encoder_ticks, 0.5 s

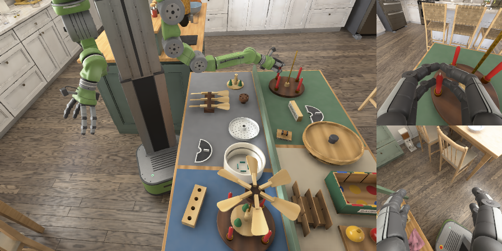R joints -8 -65 94 95 96 132 -86, 390 -299 276, 31 -53 -79, -86 -50 0, 126, tips 18 -74 147, 18 74 147, -18 74 147, -18 -74 147. L joints 85 -5 39 58 12 -34 96, 142 836 110, 10 89 -45, 99 -11 1, 0, tips 18 7 146, 18 -6 146, -18 -12 147, -18 13 146. Torso joints 805. Base. Camera 1105 -25 839, -68 16 -71, 31 95 -8
1960,1308,3121,3128,3140,3545,1072,126,18,-74,147,18,74,147,-18,74,147,-18,-74,147,3016,1994,2492,2711,2181,1662,3139,0,18,7,146,18,-6,146,-18,-12,147,-18,13,146,805,0,0,2048

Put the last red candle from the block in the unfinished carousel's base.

1960,1308,3121,3129,3140,3545,1071,126,18,-74,147,18,74,147,-18,74,147,-18,-74,147,3017,1993,2492,2712,2183,1661,3137,26,18,21,147,18,-21,147,-18,-22,147,-18,21,146,805,0,0,2048
